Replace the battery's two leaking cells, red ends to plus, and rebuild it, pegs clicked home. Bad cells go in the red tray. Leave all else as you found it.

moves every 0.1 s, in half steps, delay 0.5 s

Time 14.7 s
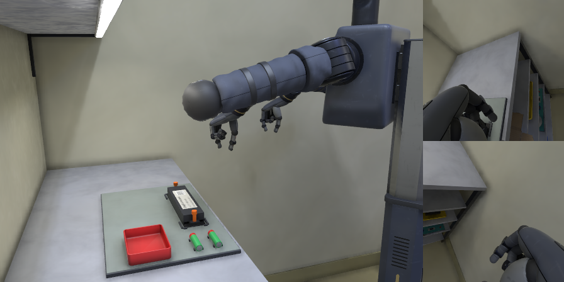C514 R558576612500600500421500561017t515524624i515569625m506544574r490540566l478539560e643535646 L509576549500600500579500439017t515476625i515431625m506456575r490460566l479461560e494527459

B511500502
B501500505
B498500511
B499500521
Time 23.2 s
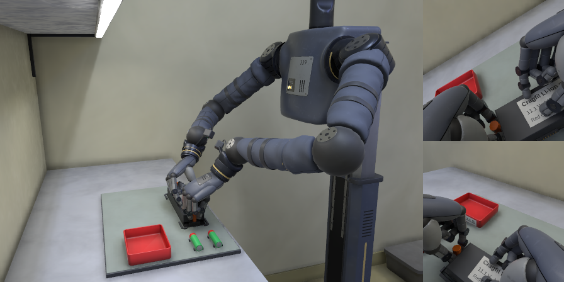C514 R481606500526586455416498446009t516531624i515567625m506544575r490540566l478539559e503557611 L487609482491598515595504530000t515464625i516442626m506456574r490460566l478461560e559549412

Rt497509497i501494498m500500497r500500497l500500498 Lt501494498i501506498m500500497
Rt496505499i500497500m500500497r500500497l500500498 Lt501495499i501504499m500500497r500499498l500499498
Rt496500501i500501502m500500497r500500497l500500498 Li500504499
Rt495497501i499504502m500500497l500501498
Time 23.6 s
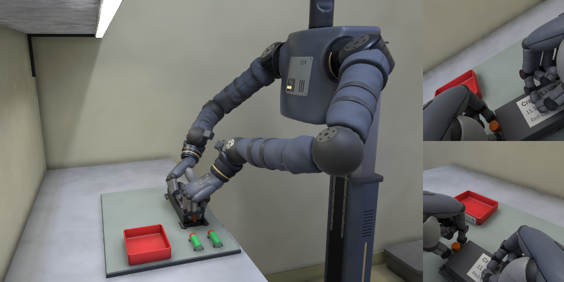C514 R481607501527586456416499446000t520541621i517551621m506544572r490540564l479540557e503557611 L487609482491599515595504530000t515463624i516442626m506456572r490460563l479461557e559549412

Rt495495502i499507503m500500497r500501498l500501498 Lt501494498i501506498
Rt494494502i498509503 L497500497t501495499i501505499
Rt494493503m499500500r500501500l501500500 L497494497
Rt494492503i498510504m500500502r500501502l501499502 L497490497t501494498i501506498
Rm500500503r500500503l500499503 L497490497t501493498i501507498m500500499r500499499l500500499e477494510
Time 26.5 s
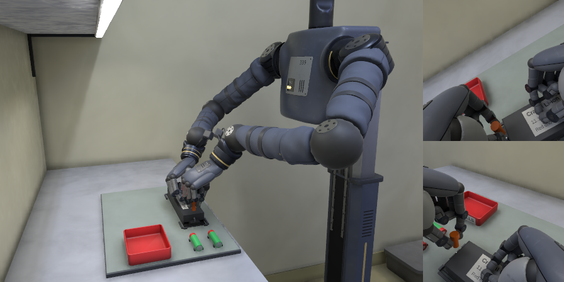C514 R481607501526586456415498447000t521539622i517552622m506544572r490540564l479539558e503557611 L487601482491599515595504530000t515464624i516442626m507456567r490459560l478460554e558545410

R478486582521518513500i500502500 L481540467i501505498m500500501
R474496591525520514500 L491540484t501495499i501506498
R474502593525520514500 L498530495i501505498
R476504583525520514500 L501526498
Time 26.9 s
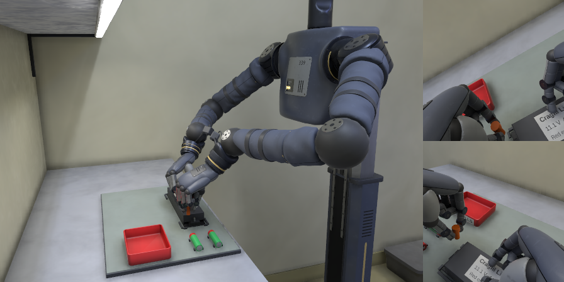C514 R480603503526587458415500447008t516530624i515563625m507544573r491540565l479539558e502555613 L482602475489598517595505530000t515464624i516442626m507456567r490459560l478460554e561544407

R481506570523518513500e520470547 L503522499
R486514552514512508500 L501514496
R488520534 Lt500497499i500503499
R493514517 Lt500499500i500501500
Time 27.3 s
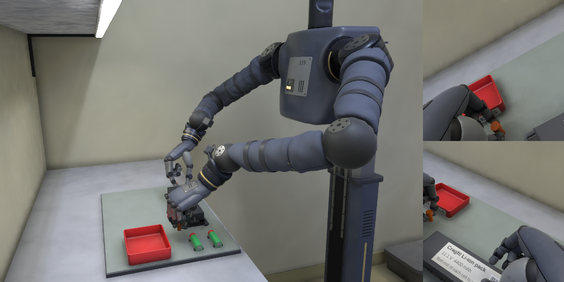C514 R475599521513594469409499458012t515528625i515566625m507544575r490540566l479539559e504548623 L478609468487598517595507530000t515464624i516442626m507456568r490459560l478460554e563544407

Lt500501500i500499500
Lt500502500i500498500
Lt500504500i500496500
Lt500505500i500495500
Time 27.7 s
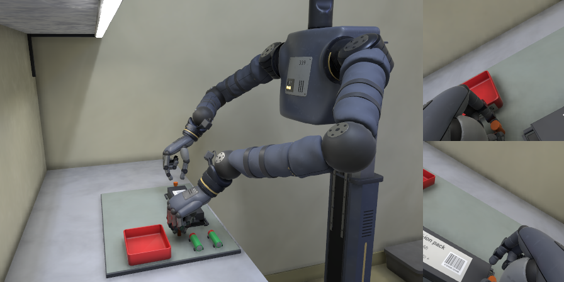C514 R470600538501598482405496470012t515528625i515566625m507544575r490540566l479539559e507544631 L478613468487598517595508530000t515463625i516442625m507456568r490459560l478460554e563546408

Lt500506500i499495500m500500502r500500502l500500502
Lr500501504l500500503
Li499498500m500499503r500501505
Lm500500502r500501503
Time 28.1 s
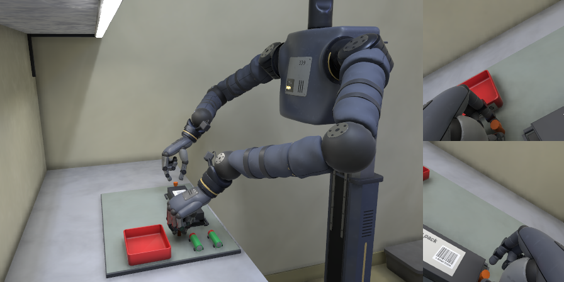C514 R469602541501598482405496470012t515528625i515566625m507544575r490540566l479539559e508544632 L478613468487598517595507530001t515465625i516441625m507456568r490459560l478460554e563546408

Lm500500502r500500502l500500501
Lm499500502l500500501
Lr500500501
Lm500500502r500500501l501500501
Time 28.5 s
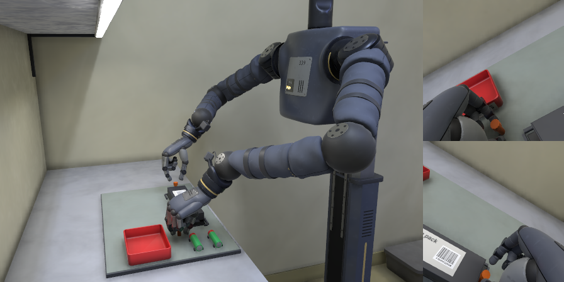C514 R469602540502598482405496470012t515528625i515566625m507544575r490540566l479539559e508544632 L478613468487598517595507530009t515471625i516436625m507456569r490459562l478460556e563546408

hold
Ll501501501
hold
R501504498 L503502499
L503500499
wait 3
L501480498
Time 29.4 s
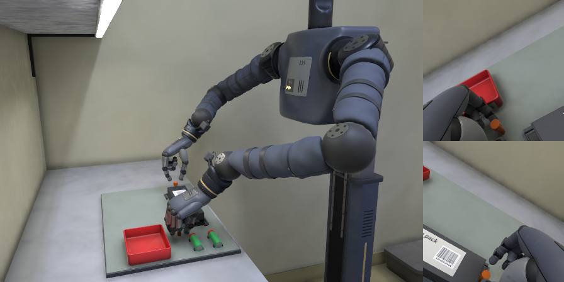C514 R469602540502598482405496470012t515528625i515566625m507544575r490540566l479539559e508544632 L478613468487598517595507530011t515471625i515435625m507456574r490460566l479460559e563546408

L502456501t500498500i500501500
L500446517502502501500t501494499i501505499r500500499e470480505
L497452540506506500500t500499500i500501500r500501500
L494468569513510499500r500500501
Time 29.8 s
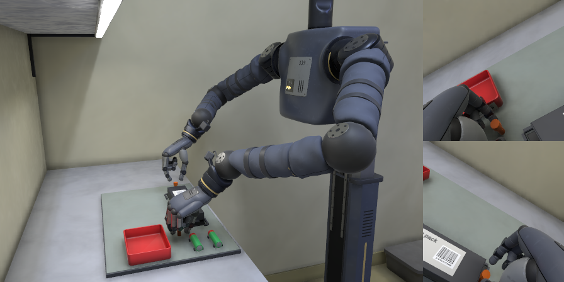C514 R469602540502598482405496470012t515528625i515566625m507544575r490540566l479539559e508544632 L478613468487598517595507530011t515471625i515435625m507456574r490460566l479461559e563546408

L492486590518516499500r500500501l500500501
L493496598520518499500r500499500e444520549
R501502496 L494502601520516499500e442522554
L492502600520516499500
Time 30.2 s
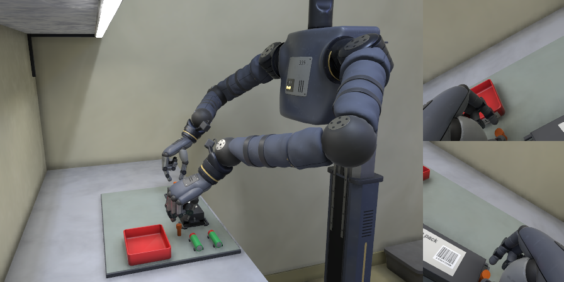C514 R469602540501598482405496470012t515528625i515566625m507544575r490540566l479539559e508544632 L478603471487597519595507529006t515468624i516437625m507456574r490460566l479461559e562543406

L492504600520516497500m500501501
L494508597522516500500
L496516587520516499500e458526561
L496530559513510501500e467522556
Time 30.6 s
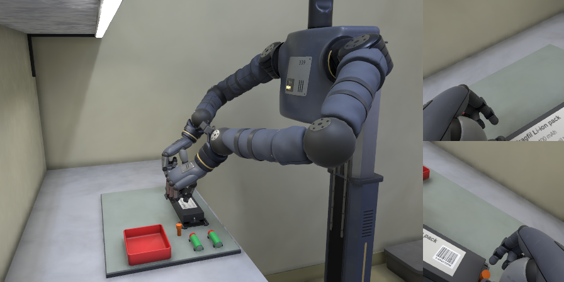C514 R469602540502598482405496470012t515528625i515566625m507544575r490540566l479539559e508544632 L476600491491594532598503519009t515470625i515436625m507456574r490460566l479461560e555544411

L497540533
L501534513
L502522501
L501522496
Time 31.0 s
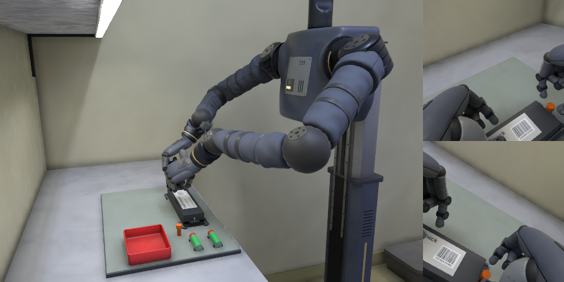C514 R469602540502598482405496470012t515528625i515566625m507544575r490540566l479539559e508544632 L475601514497588547600500507008t515470625i515436625m507457575r490459566l479461560e548550421

R499504497 L501526496
L502532494t497502500
L504534495t495502500
L504536495i499498501
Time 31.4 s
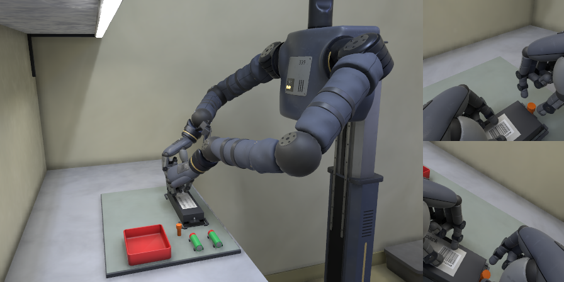C514 R469602540501598482405496470012t515528625i515566625m507544575r490540566l479539559e508544632 L474606522497586551600501504008t516469624i515436625m507457575r490459566l479461560e545554428

Lt495501500
Lt497496499i500502499m500500498r500500499l500500499
Lt497491498i500507498m500500497r500500497l500500497
R496506499 Lm500500497l501500497
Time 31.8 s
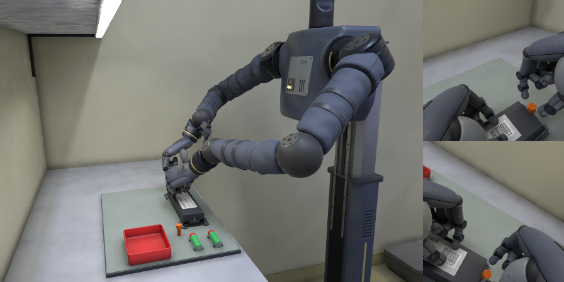C514 R469602540501598482405496470012t515528625i515566625m507544575r490540566l479539559e508544632 L474606522496586551600502504007t519469624i516438625m507457575r490459566l479461560e545555428

R496520500 L506534496m500500497r500500497
R496536500 Li500504499m500500497r500500497l501499498
R496538499 Lt497499500i500502500m500500497l501500498
R496534499 Lt497502501i500499501m500500497r500500497l500500498
R499522497 Lt496505502i499497502m500500497r500500497l500500498
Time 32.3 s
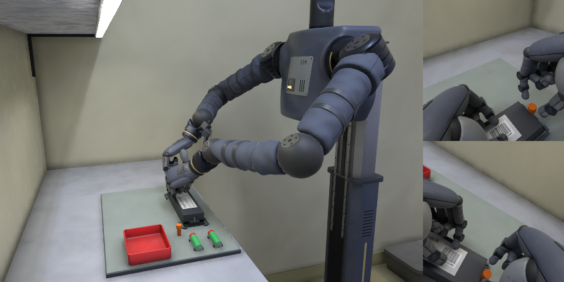C514 R469602540501598482405496470012t515528625i515566625m507544575r490540566l479539559e508544632 L474606522496586552600502504004t519467623i516439624m507457573r490459565l478461559e546555428

Lt496506502i499496502r500499498
Lt496507502i499495502m500499500r500499500
Rt500505500i500496500 Li499494502m500500502r500499501l500500501
Rt500506500i500495500 Lt496508502r500500502l500500502
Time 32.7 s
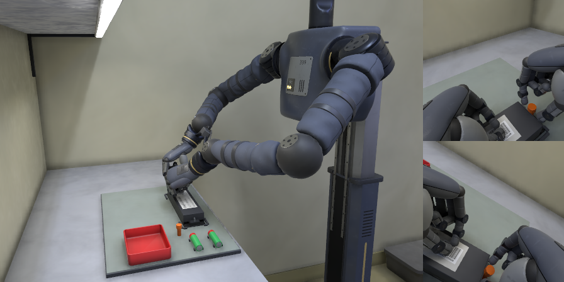C514 R469607541501598482405496470012t515528625i515566625m507544575r490540566l479539559e509546632 L473607522496586551600502504000t519460622i517444622m507457569r490460562l479460556e546555428

Rt501506500 Lm500500503r500500502
Rt501506500i501494500 Li498493502r500500502l500500502
Rt501506500i501494500 Lm499500502r500500502
Rt501506500i501494500 Lm499500502l500501502
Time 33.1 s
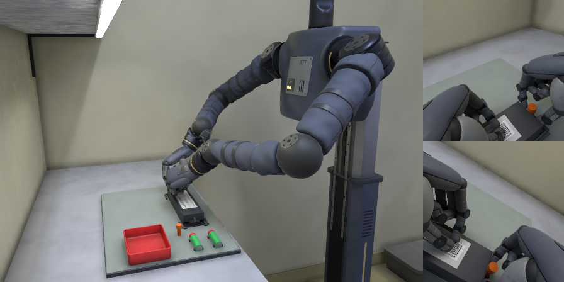C514 R469610541501598482405496470012t515528625i515566625m507544575r490540566l479539559e510547631 L473607522496586551600502504000t519460622i517445623m507456567r490459560l479460554e546555428

Rt501502500i501493500 Lt496509502r500501502
Rt501504499i501496499
Rt501508497i501492497m500500498r500500499l500500499
Rt502513495i502489495m500500497r500500497l501500497 Lm500500501
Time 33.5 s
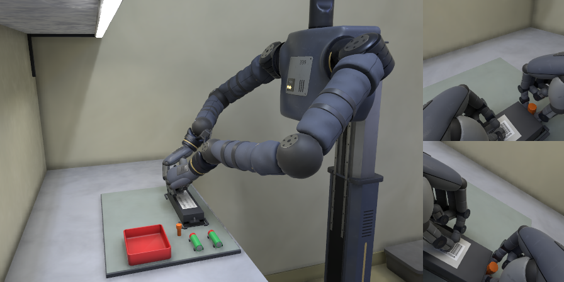C514 R469610541501598482405496470003t514534625i515560626m507544575r490540566l479539559e510547631 L473607522496586551600502504000t519460622i517445623m507456570r490459562l478460556e546555428

Rt501511496i501490496m500500497 Lt496507502i499495502
Rt501507498i501494498m500500497r500500497 Lt496505502i499496502m500500499r499499499l501499499
Rt501506499m500500497r500500497l500501498 Lm500500497r499499498l501499498
Rm500500497 Lr500500497
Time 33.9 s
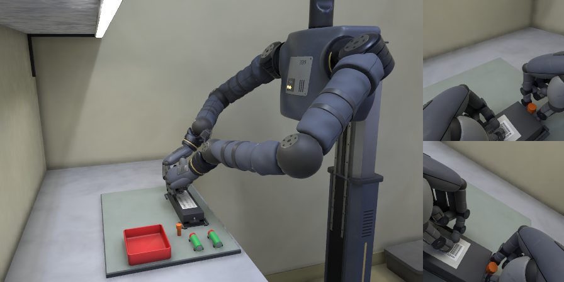C514 R469610541501598482405496470000t515536625i516558627m507544575r490540566l479539559e510547631 L473607522496586551600502504000t519461622i517444622m506456572r491460564l478461558e546555428

Rt501508498i501493498m500500497r499501498l500501498 Lm500500498r500500498l500500498
Rt501509497i501491497m500500497r499501498l500501498 Lt496507502i499495502l500500499
R497500497t502510497i502490497m500500497r500501498 Li499494502
R497496497t502511496i502489496m500500497r500501497l500501498 Lt496508502m500500501r500500501l500500501
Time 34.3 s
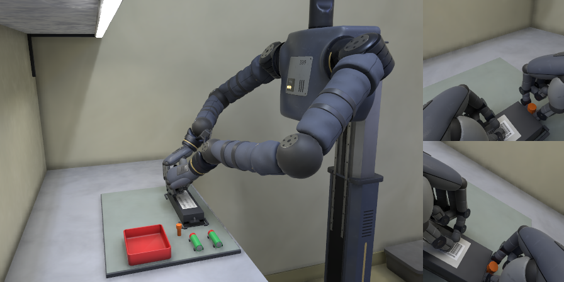C514 R469610541501598482405496470000t515537624i516557626m507544571r491540562l479539556e510547631 L473607522496586551600502504000t519461622i517445622m506456572r490459564l479460557e546555428

R497492497m500500497l500501498
R497488497 Li498493503m500500502r500500502l501500502
R497484497i502489496m500501498r500501499
R498482495 Lt496506502i498494502
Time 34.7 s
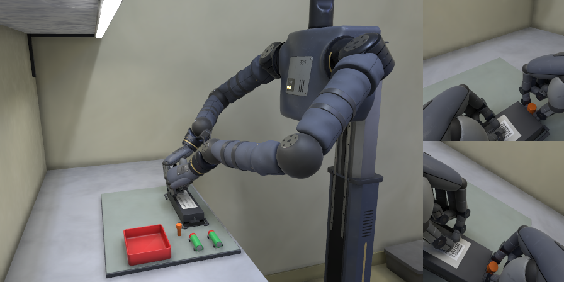C514 R469610541501598482405496470000t514537625i516557626m507544567r490541560l479540554e510547631 L473607522496586551600502504000t519460622i517445622m506456569r490459561l479460555e546555428

R498480495 Lt496507502
R500480496r499501499l500500499
R503490499t503510497i501491497 Li499493503
R500490500t503507498i501494498m500499501
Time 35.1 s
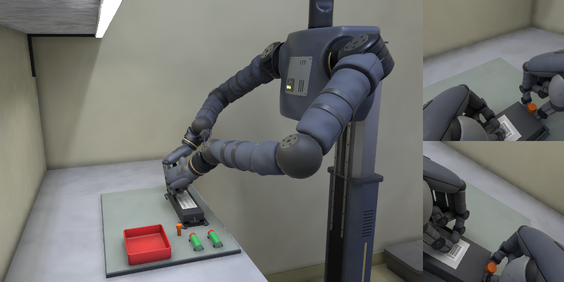C514 R469609541502598483405496470000t514537625i516557626m507544564r490541557l478542552e510546632 L473607522496586551600502504000t519461622i517445622m506456571r490459563l479460557e546555428

R498488499t502506499i500496499m500499502r500499502l501499502 Lt496506502i499495502
R499488497m500499503 Lt496506502m500500499r500500499
Rm500499503r500499503l501499503 Li498494502
Ri501494498 Lt496507502
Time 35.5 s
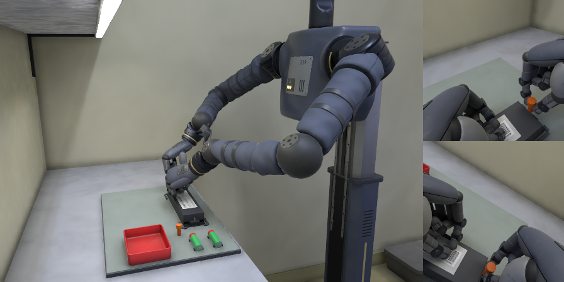C514 R469604541501598482405495470000t514537624i516557626m507545563r490543556l478542551e509545632 L474607522496586551600502504000t519461622i517444622m506456571r490459563l479460557e546555428

Li498494502m500500501
Lr500500501
hold
Li498493503
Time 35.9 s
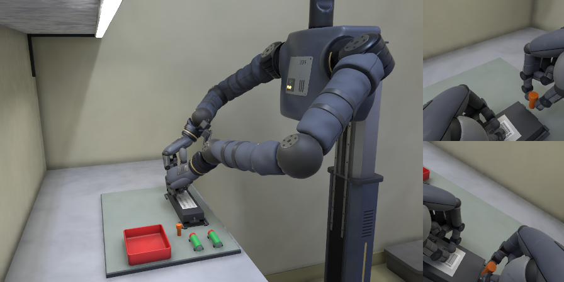C514 R469601541501598482405496470000t515537625i516558626m507544565r490542558l478541553e509544633 L474607522496586551600502504000t519461622i517444623m506456571r490459563l479460557e546555428

R496504499
R494504498 Lm500500501l500501501
Lt496507502
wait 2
R481506505 L507510494t496508502r500500501
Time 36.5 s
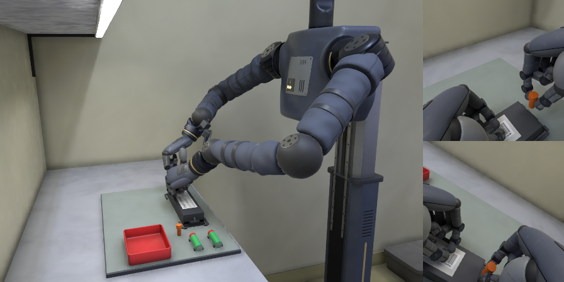C514 R469601541501598482405496470000t515537625i516558626m507544567r490542559l479540554e509544633 L474607522496586552600502504000t519461622i517445623m506456572r490459564l479460557e546555428

R462510513498500499500 L507488492496498494500t496509502i498490502m500500501
R446516522496500499500 L503472486493496495500t498516502i499484502m500500502r500500502l500500501
R438522527496500499500e504474521 L504464484488494497500t499523501i499477501e470476510
R451532521e503482514 L509474484480492496500t500525500i500475500l500500501
R467540513t501507498i501493498 L508486486474488496500
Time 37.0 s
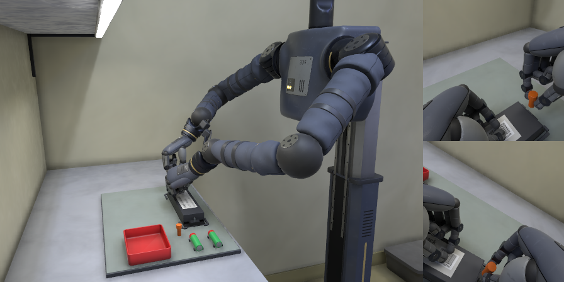C514 R468601541501598482405496470000t515537625i516558626m507544567r490542560l479540554e509543633 L473607522496586551600502504000t519462622i517445623m506456572r490459564l479461558e546555428

R485538505t501508498i501492498 L506496485470486494500
R496530500t501506498i501494498 L505500483468484494500
R501524496 L507500483468484494500
R503520497 L508504486470486494500
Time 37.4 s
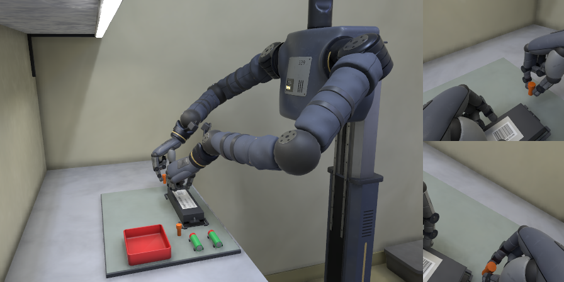C514 R457604546503598480405496470000t515537625i516558626m507544567r490542560l479540554e508541634 L475601520497588546600500507022t515479625i515427626m506456574r490460566l479461559e544552426

R503514497m500500501 L505504487472488495500
Rt501504499i501496499 L504508489474488496500e462490558
Rt500501500i500499500m499500500 L505516487482492497500
R501508498t500499500i500501500m500500499 L503520486492496499500
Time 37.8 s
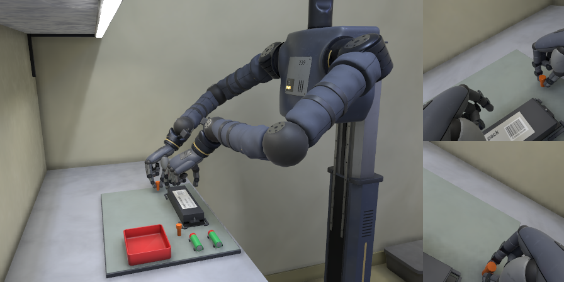C514 R452611548503598480405496470000t515537625i516558626m507544567r490542560l479540554e508542633 L476599516497597526598498518048t515496624i515410625m506456574r490460566l478461559e538549431

Rt500498500i500502500 L502516490
Rt500496500i500503500 L500508494
Rt500495500i499505500 L501504496500500500500
Rt500493500i499506500m500500502r500500502l500500502
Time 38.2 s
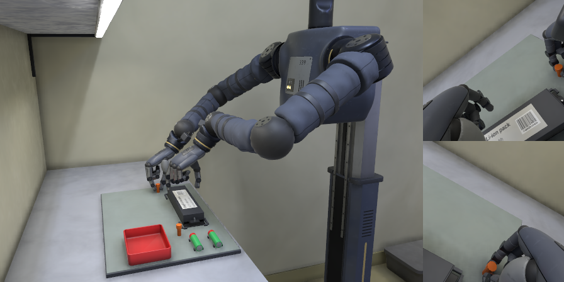C514 R453613548502598480405496470000t515537625i516557626m507544568r490542560l479540554e508543632 L477600513499600504596500528049t515497624i515410625m506456574r490460566l478461559e532547438

Rm500498504l501498503
hold
R503500497m500499503r500500502l501499503 L501502498
Rm499500502r500500502l500500502
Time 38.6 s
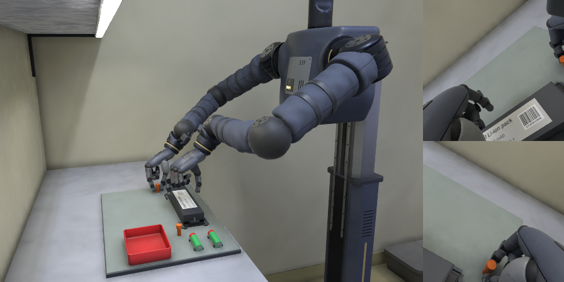C514 R453614548502598480405496470002t515535625i516559626m507544567r490542560l479540554e508544632 L478603511500600501596500530049t515497624i515410625m506456574r490460566l478461559e532547439

R503500497r500500502
Rm500501502r500500502l500500501
Rl500500501
Rr500499501
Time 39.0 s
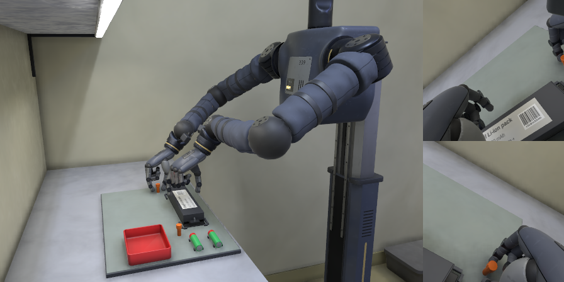C514 R453614548502598480405496470010t515528625i515565626m507542570r490542562l479539557e508544632 L478603511500600500596500530049t515497624i515410625m506456574r490460566l478461559e532548439

Rm500501501r500499501
hold
hold
Rr500500501
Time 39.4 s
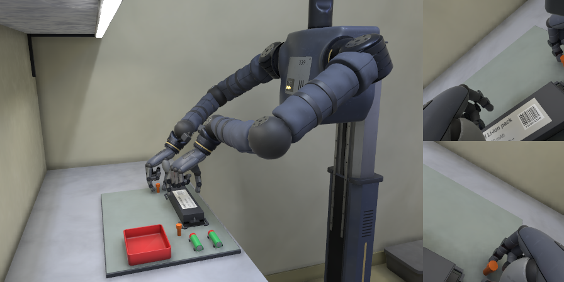C514 R453613548502598480405496470011t515528625i515566626m506542572r490541564l479539559e509544632 L478603511500600501596500530049t515497624i515410625m506456574r490460566l478461559e532548439

Lt500501500i501498500m500500502
Lt500505501i503493501m499498518
Lt500511500i506489500m498481539
Lt500513499i506489499m500449546
Lt500510498i506492498m501446532
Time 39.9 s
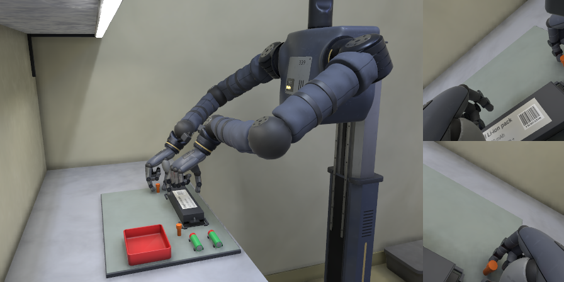C514 R453613548502598480405496470012t515528625i515566626m507543574r490540566l478539559e509544632 L478603511500600501596500530049t515497624i515410625m506456574r490460566l478461559e532548439

Li503495499m502460511
Lm501480500
Lt500501500
hold
hold
